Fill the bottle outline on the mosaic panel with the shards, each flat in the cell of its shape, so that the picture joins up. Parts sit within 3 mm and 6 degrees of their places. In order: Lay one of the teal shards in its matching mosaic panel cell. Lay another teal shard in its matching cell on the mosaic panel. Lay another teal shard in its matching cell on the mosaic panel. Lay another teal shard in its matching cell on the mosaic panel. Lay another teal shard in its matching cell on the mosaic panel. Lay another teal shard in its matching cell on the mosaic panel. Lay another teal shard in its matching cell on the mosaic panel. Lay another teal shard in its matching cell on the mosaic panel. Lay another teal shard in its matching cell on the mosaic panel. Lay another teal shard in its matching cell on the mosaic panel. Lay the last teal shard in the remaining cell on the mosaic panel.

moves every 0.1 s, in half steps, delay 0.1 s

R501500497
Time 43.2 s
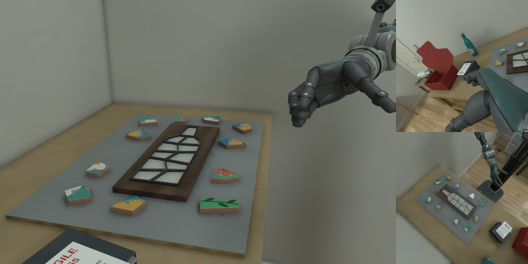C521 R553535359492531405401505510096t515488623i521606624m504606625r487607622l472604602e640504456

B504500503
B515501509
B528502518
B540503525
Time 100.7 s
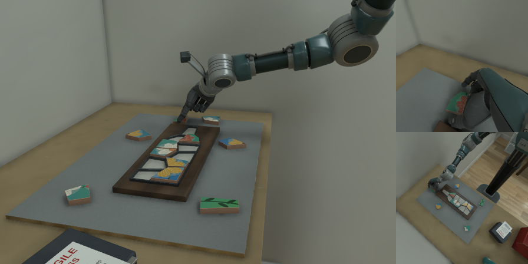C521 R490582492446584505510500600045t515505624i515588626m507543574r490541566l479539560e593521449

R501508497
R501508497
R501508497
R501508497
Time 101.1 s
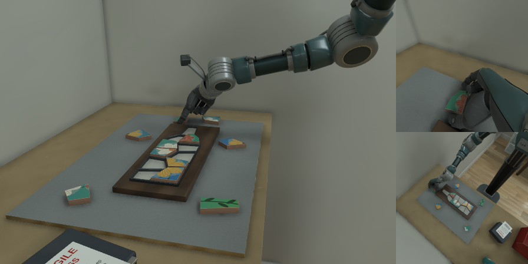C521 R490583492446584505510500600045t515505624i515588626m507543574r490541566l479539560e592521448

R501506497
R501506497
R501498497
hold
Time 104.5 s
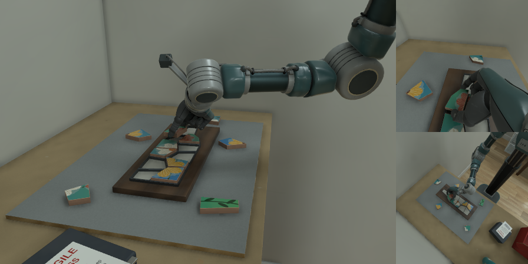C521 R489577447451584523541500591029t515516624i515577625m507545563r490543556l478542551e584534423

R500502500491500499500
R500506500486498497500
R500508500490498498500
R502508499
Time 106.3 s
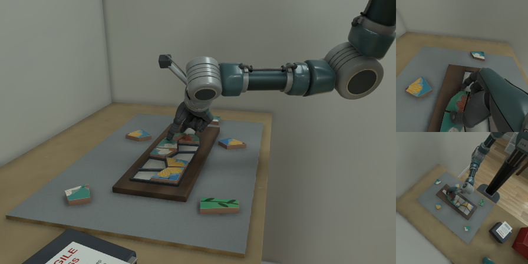C521 R488579447452586516541505591042t516508624i515586625m507544567r490540558l478541552e584534424

Rm500500506r500500503l501499506
Rr500500502
Rt499500500r500500502l501499503
Rt499502500m499500501r500500502l500500502
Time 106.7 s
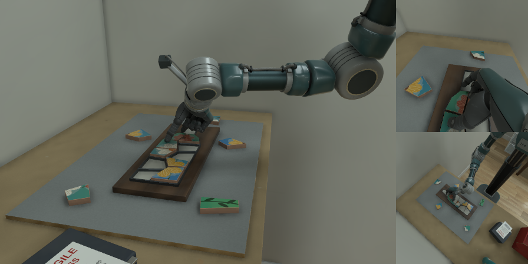C521 R488579447452586516541505591050t515500624i515588625m507544573r490540563l479539558e584534423

R502496499t499503500r500500502l500500501
R502488499t499504500m500500501r500500502
R502480499t500504500
R496474502499494498500
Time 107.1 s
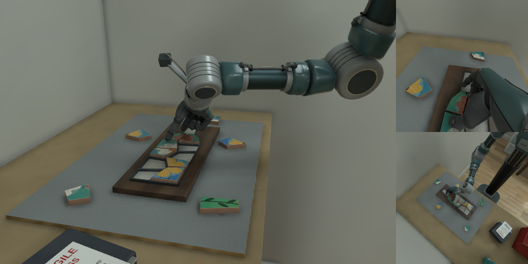C521 R488577447452586516541505591047t514503624i515588625m506543574r490540565l479539559e584534424

R485472506498482496500
R469476515499466492500t501501500
R457480522501450487500e488472561
R445486529502436484500e484462571
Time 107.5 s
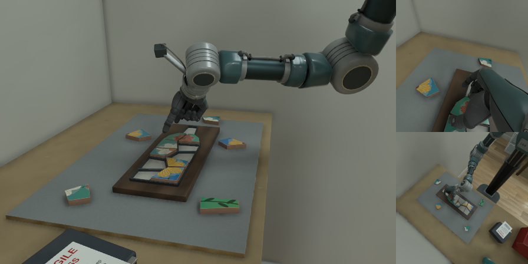C521 R483572449455589505519504598045t515505624i515588625m506544574r490540566l479539559e582531432

R439494531503426481500e479456569
R434500529506424482500e469454560
R433504527508426484500e461452553
R441510524509432485500
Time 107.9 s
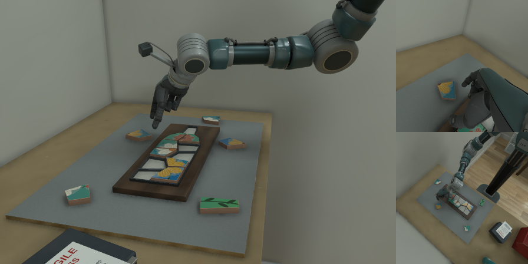C521 R469573455470595488466502594045t515506624i515588625m506544574r490540566l479539559e576521444

R448516521510440487500
R465520514508456492500
R478520509506472498500
R492514501
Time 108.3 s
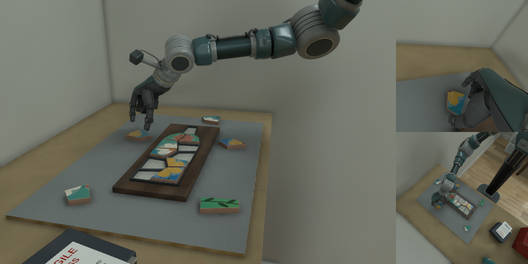C521 R462577459481597485438500579045t515506624i515588625m506544574r490540566l479539559e570516448

hold
R503500497500500500500
hold
hold
R501516497t500503500i500497500
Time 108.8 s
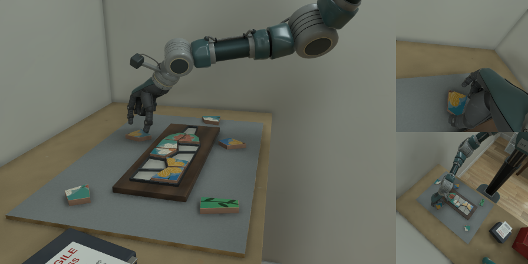C521 R461578459481597484436500577045t515506624i515588625m506544574r490540566l479539559e569516448

R503532497t500505500i500495500
R503530497i500495500
R501516497t500504500i500495500
R502508499t500504500i500495500
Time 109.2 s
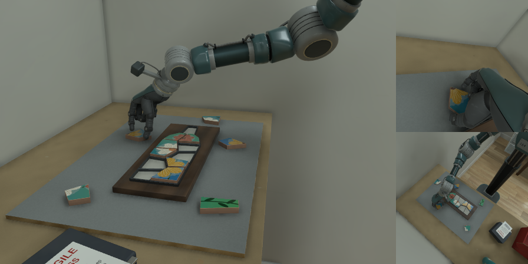C521 R461583459481597484436500577039t515510624i515583625m506544574r490540566l479539559e568517446

R501506497t500504500i500495500
R501506497t500504500i500495500
R501504497t500504500i500495500
Rt500502500i500497500
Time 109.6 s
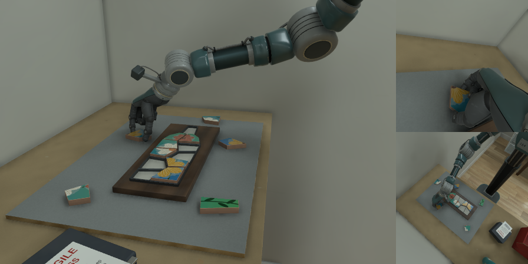C521 R461584459481597484436500577032t515513624i515578625m506544574r490540566l479539559e567517445

R503500497t500509499i501492499m500500498r500500498l500500499
R503486492500494500500t501516498i502486497m500500497r500500497l501500497
R505472487500484500500t501518498i502484497m500500497r500500497
R510462476500468500500t501519497i501482497m500500497r500500497l501501497
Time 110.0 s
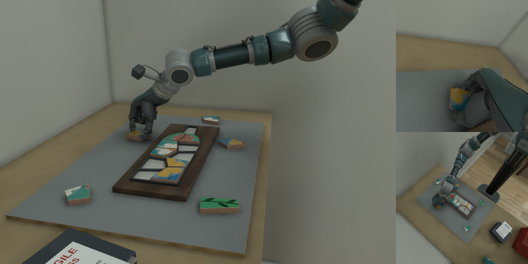C521 R461582458482597483432500573030t515515624i516576625m506544572r490540563l479539557e569517447

R515464463502450499500m500500497r500500497
R517468452501434502500m500500497r500500497l500500498
R516474444501426502500m500500497r500500497l500500498
R517480441500424500500
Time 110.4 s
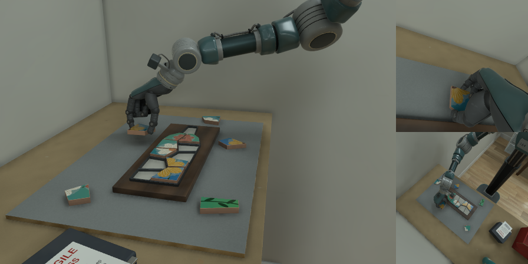C521 R464577450489597479410500544029t515515624i514576625m506544568r490540560l479540555e572512453

R517484441500422500500m500500497r500501498l500501498
R518488443498422501500
R518490443498422501500m500500497r500501498l500501498
R518490439498422501500
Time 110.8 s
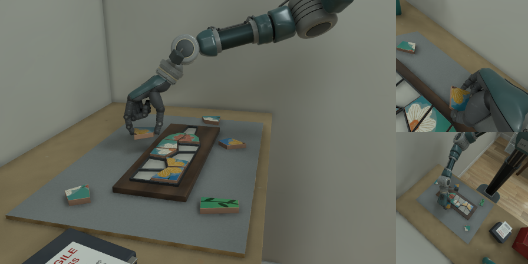C521 R469574439503597476401500489029t515515624i514576625m506544565r490541558l479541552e571506458

R517492437500422500500
R517496437500422500500i503482496m500501499r499501499l500501499
R518498439500422500500
R520500438500422500500
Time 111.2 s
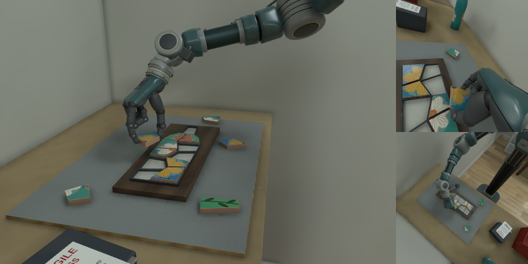C521 R473574426515597481422500437030t515515624i515576625m506544563r490541556l478542551e562506454

R521502440501422502500r500502500
R518506443500430500500
R517508452500440500500
R513510464500456500500
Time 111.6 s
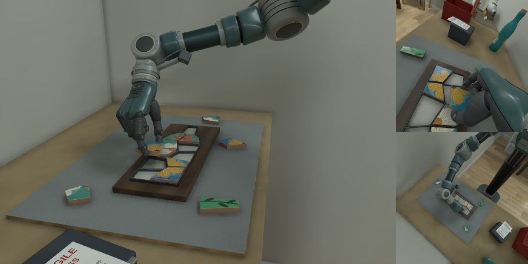C521 R476575414523597491465500406030t515515624i516576625m506545563r490543556l478542551e550506445

R510510476500470500500
R505506487
R502502495500496500500
hold
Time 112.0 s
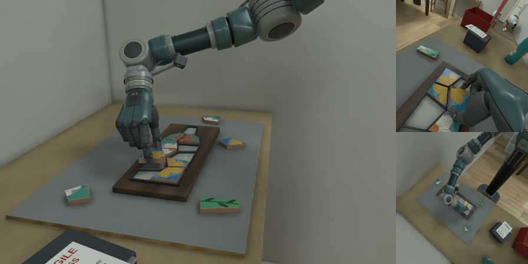C521 R478577410524597495483499401030t515515624i516576625m506545563r490543556l478542551e544505439

hold
R502500495513502501500e499492509
R501502491524504501500
R501504493518504501500
